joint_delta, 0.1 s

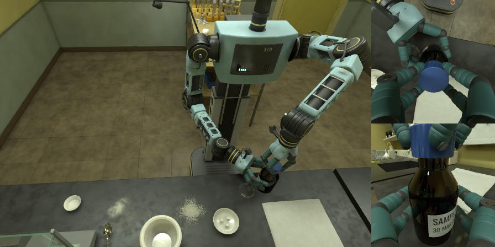R joints -5 5 -18 96 84 -30 8, 512 5 58, 67 74 -8, 74 -67 1, 60, tips 19 -37 130, 19 39 131, -19 39 131, -19 -38 131. L joints 115 2 -129 74 -52 65 155, 513 5 147, 1 -1 -100, -19 98 -1, 23, tips 20 20 129, 19 -19 130, -19 -19 130, -19 21 130. Torso joints 791. Camera 943 -362 826, -70 6 -72, 7 100 2

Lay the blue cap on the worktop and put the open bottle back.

R499499502496508499492485t500533491i500449480m500449480r500549480 L511496488503515496518485t499471485i500541473m500541473r500458473
